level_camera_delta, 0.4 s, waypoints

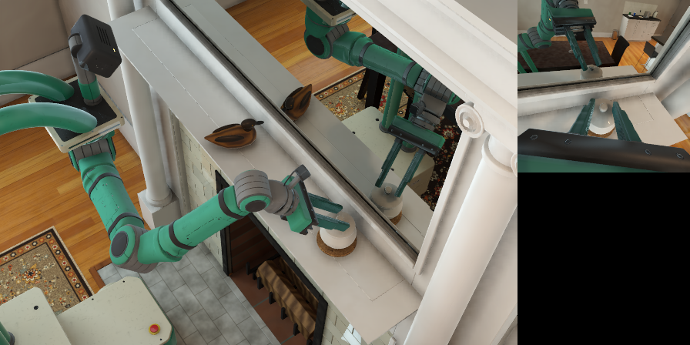R 190 1318 907, 75 64 19, 24 0 -97, 42. Camera 1421, 0 78 62, 100 0 0

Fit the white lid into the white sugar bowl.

R490485497500500500540
